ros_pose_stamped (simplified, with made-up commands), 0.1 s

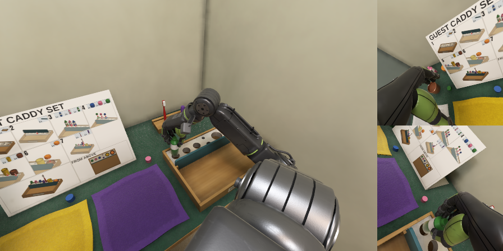R 386 -381 123, 2 1 -100, 97 24 2, 25, tips 15 26 124, 21 65 125, 4 67 125, -12 61 121, -28 63 109. L 557 90 238, 0 0 -100, -100 0 0, 96, tips 15 12 123, 21 -106 124, 4 -106 125, -13 -107 122, -28 -104 102. Base. Head -52 40. Camera 74 -69 573, 47 -60 -64, -79 -62 0
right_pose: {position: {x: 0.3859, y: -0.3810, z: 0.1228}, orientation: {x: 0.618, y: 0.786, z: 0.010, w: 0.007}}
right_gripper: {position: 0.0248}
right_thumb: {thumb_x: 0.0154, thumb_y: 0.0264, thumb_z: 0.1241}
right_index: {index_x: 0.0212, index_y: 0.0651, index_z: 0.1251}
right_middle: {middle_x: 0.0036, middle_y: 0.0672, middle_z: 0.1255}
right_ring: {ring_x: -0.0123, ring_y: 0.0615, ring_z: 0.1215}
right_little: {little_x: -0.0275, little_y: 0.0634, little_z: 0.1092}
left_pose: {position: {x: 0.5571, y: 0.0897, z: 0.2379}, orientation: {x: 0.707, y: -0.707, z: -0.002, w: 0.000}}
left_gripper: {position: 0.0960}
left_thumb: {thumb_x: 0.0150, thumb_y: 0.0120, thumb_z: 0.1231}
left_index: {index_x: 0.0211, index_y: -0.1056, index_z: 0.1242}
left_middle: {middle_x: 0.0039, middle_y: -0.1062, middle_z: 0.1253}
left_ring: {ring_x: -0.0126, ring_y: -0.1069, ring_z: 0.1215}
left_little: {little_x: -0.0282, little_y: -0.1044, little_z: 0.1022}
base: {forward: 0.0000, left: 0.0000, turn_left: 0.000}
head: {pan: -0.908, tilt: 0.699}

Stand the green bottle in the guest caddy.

right_pose: {position: {x: 0.3855, y: -0.3818, z: 0.1124}, orientation: {x: 0.618, y: 0.786, z: 0.009, w: 0.006}}
right_gripper: {position: 0.0099}
right_thumb: {thumb_x: 0.0162, thumb_y: 0.0362, thumb_z: 0.1213}
right_index: {index_x: 0.0208, index_y: 0.0582, index_z: 0.1233}
right_middle: {middle_x: 0.0039, middle_y: 0.0623, middle_z: 0.1240}
right_ring: {ring_x: -0.0123, ring_y: 0.0614, ring_z: 0.1215}
right_little: {little_x: -0.0276, little_y: 0.0633, little_z: 0.1093}
left_pose: {position: {x: 0.5572, y: 0.0896, z: 0.2379}, orientation: {x: 0.707, y: -0.707, z: -0.002, w: 0.000}}
base: {forward: 0.0000, left: -0.0001, turn_left: 0.000}
